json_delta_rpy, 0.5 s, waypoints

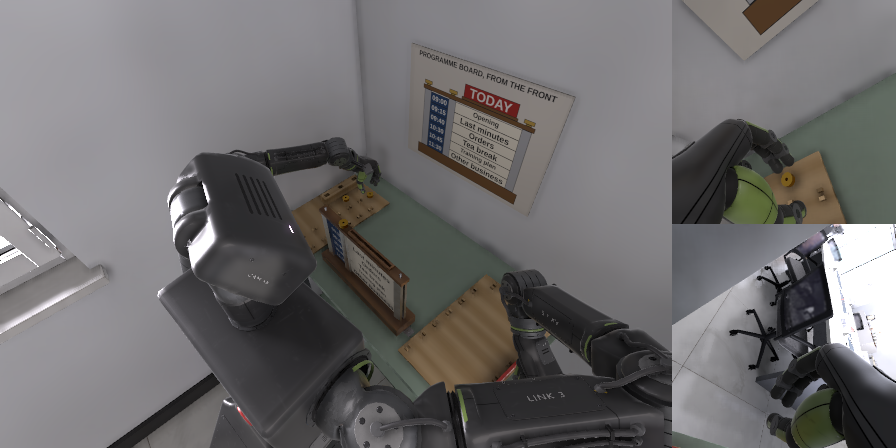R 334 -330 140, -38 5 -92, -32 -95 8, 13, tips 15 33 124, 24 61 125, 6 60 125, -10 40 66, -21 39 60. L 608 331 139, 0 0 -100, -100 0 0, 37, tips 15 -21 125, 24 -73 126, 6 -73 125, -10 -40 66, -22 -39 60. Base. Camera -33 -294 939, 41 54 -73, 70 -70 -12

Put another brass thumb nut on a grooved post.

{"right": {"position": {"x": 0.1, "y": 0.2, "z": 0.0}, "thumb": {"thumb_x": 0.1, "thumb_y": -0.3, "thumb_z": 0.1}, "index": {"index_x": -0.1, "index_y": 0.6, "index_z": 0.3}, "middle": {"middle_x": 0.0, "middle_y": 0.2, "middle_z": 0.1}, "ring": {"ring_x": 0.0, "ring_y": 0.1, "ring_z": -0.5}, "little": {"little_x": 0.2, "little_y": 0.0, "little_z": 0.1}}, "left": {"position": {"x": 61.5, "y": 54.2, "z": -70.8}, "rotation": {"roll": -0.4, "pitch": -0.2, "yaw": 16.5}, "thumb": {"thumb_x": -0.2, "thumb_y": 0.2, "thumb_z": 0.0}, "ring": {"ring_x": 0.2, "ring_y": 0.1, "ring_z": -0.4}, "little": {"little_x": 0.5, "little_y": -0.1, "little_z": -0.7}}}
